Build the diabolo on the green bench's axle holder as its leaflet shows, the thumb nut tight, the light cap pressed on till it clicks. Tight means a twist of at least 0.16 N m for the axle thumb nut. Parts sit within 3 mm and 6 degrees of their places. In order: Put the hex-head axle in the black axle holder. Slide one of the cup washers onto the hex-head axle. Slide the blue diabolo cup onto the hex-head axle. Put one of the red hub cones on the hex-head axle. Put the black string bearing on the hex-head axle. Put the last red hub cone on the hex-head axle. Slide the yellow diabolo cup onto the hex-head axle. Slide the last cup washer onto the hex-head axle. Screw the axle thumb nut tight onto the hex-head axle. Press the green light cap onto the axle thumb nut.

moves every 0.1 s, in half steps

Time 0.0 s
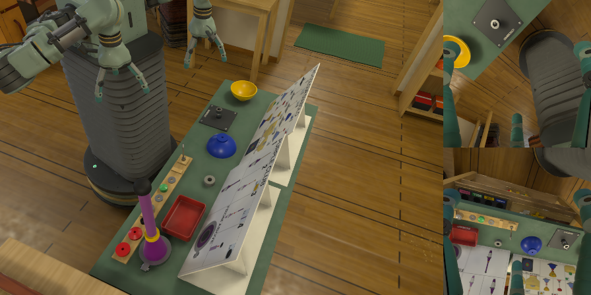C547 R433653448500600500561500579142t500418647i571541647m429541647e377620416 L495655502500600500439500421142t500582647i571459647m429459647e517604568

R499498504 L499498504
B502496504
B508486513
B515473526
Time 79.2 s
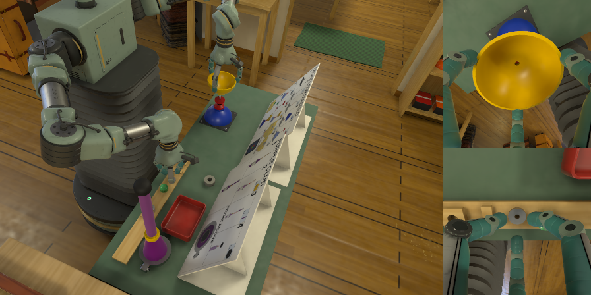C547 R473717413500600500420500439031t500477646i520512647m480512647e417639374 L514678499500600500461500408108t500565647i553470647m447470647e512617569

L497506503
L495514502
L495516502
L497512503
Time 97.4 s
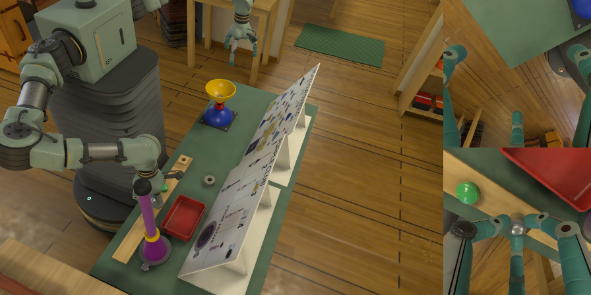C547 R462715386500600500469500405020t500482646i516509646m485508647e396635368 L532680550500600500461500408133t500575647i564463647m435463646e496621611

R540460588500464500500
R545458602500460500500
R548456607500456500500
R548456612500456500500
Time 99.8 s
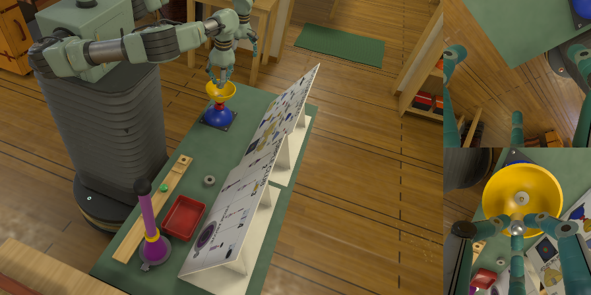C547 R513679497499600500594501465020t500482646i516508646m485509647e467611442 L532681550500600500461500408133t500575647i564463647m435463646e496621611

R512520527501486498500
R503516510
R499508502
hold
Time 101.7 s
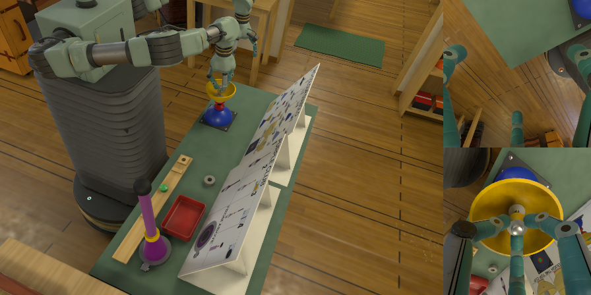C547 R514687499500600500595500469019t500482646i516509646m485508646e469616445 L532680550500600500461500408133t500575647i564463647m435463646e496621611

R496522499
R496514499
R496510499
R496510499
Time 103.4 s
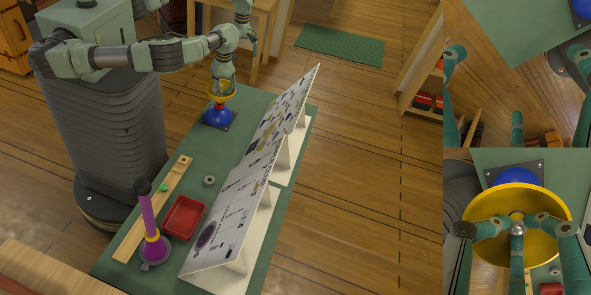C547 R514692499500600500538500408019t500482646i516508646m485508646e470621445 L532680550500600500461500408133t500575647i564463647m435463646e496621611

R498498499501638498500e504520499
R498498499499638497500
R496498499498638499500
R496498499500638500500
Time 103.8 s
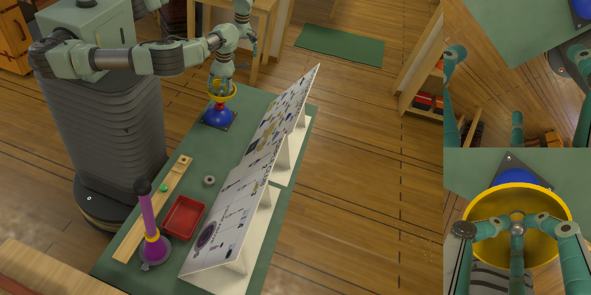C547 R514692499500600500458499409019t500482646i516508646m485508646e470624444 L532680550500600500461500408133t500575647i564463647m435463646e496621611

R496498499500638500500
R496496499501638498500
R496496499501638498500e503522499
R496498499501638498500
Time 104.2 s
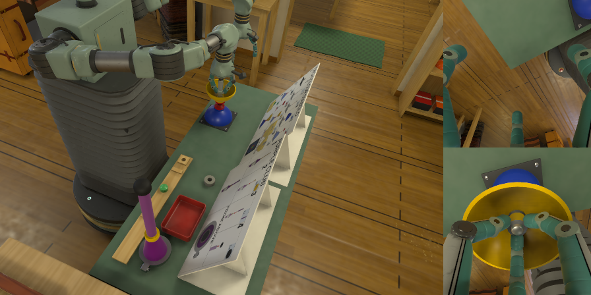C547 R514692499500600500405500469019t500482646i516508646m485508646e470626443 L532681550500600500461500408133t500575647i564463647m435463646e496621611

R496498499500638500500
R496496499500640500500
R498496499500640500500
R498496499498638499500e502528505
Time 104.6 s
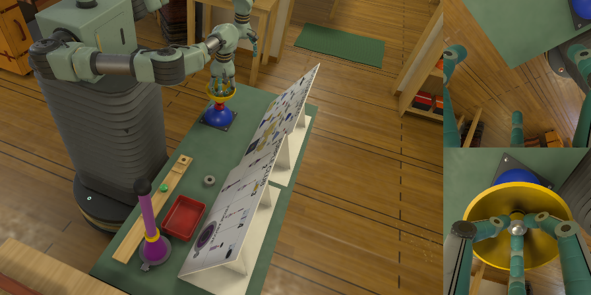C547 R514692499500600500413500550019t500482646i516508646m485508646e471629443 L532680550500600500461500408133t500575647i564463647m435463646e496621611

R496496499500638500500
R496498499500638500500
R496496499500638500500
R496496499500638500500
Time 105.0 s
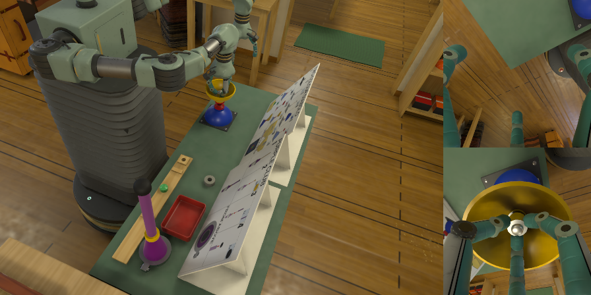C547 R514692499500600500477500597019t500482646i516508646m485508646e471634443 L532680550500600500461500408133t500575647i564463647m435463646e496621611

R496496499498638499500t501512494i483492490m514492492
R496496499498638499500
R496496499499638497500
R496496499501638498500
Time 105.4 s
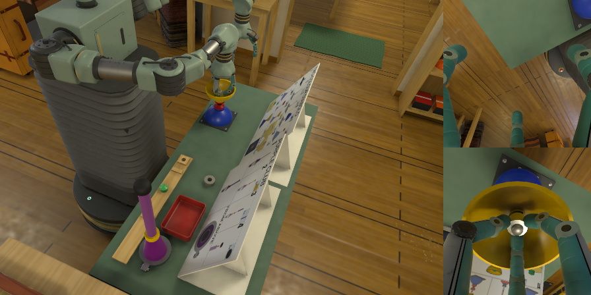C547 R514693499500600499556501583019t500482646i516509646m485508646e471638443 L532681550500600500461500408133t500575647i564463647m435463646e496621611

R496496499501632498500t501509496i487494494m511493495
R498496499500594500500t500503498i495498498m504498498
R497496501t500499500i501500500m499500500
R497496501500516500500t500498500i502501500m498501500
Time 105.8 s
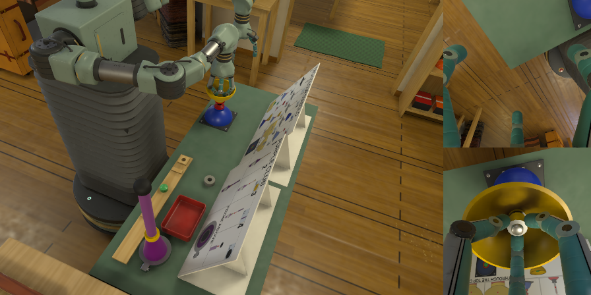C547 R514692499500600500590501545022t500481646i517509647m484509647e471641444 L532680550500600500461500408133t500575647i564463647m435463646e496621611

Rt500498500i502501500
hold
hold
R496498499
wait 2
R496498499500456500500e499500502
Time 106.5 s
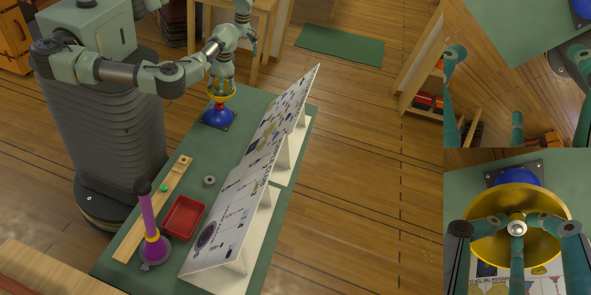C547 R514692499500600500589500545025t500479646i519510647m483510647e471642444 L532680550500600500461500408133t500575647i564463647m435463646e496621611

R496498499500410500500
R496496499500378500500
R498496499500370500500
R498496499500368500500
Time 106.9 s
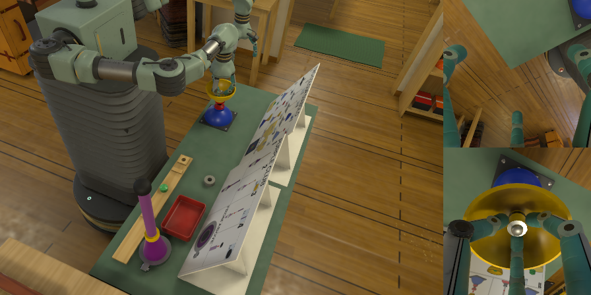C547 R514692499500600500540500592025t500479646i519510647m483510647e471638443 L532680550500600500461500408133t500575647i564463647m435463646e496621611

R498496499500366500500m499501500
R496498499500366500500
R496498499500366500500
R496498499500366500500t500499500i500501500m499501500
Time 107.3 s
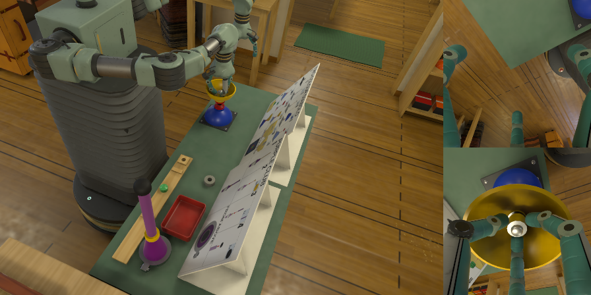C547 R514693499500600500462500592026t500479646i519510647m482511647e471633443 L532680550500600500461500408133t500575647i564463647m435463646e496621611

R498496499500366500500
R496496499499366502500t500499501e500488506
R496496499499368502500i501501500m499500500
R496496499499368502500
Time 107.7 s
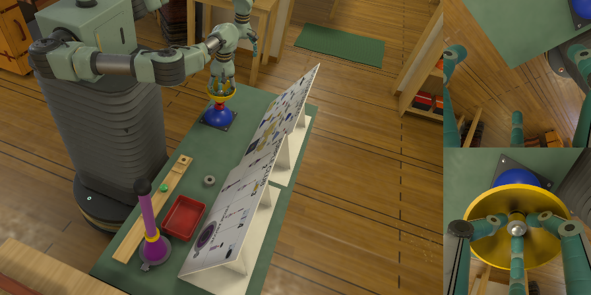C547 R514692499500600499407500537028t500478647i519511647m481511647e471630443 L532680550500600500461500408133t500575647i564463647m435463646e496621611

R498498499500366500500
R498498499502366501500
R496498499502366501500
R496496499502366501500
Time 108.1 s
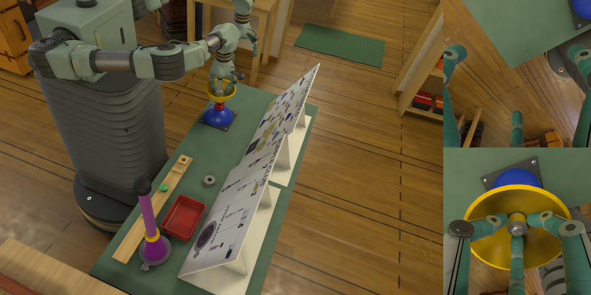C547 R514692499500600500409500459028t500478647i520511647m481511647e471627444 L532680550500600500461500408133t500575647i564463647m435463646e496621611

R496498499500366500500
R496496499500366500500
R496498499500366500500
R496496499500368500500
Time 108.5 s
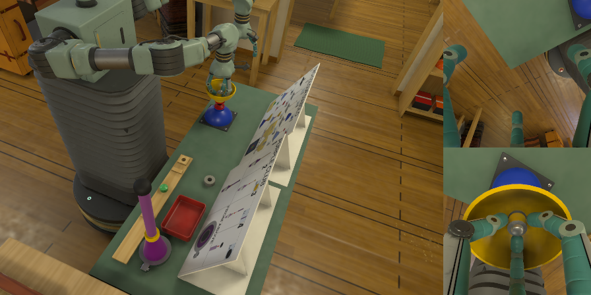C547 R514692499500600500466500406028t500478647i520511647m481511647e470623444 L532680550500600500461500408133t500575647i564463647m435463646e496621611

R499496497500368500500
R499496497500366500500e500498506
R496498499502366501500
R496498499502366501500
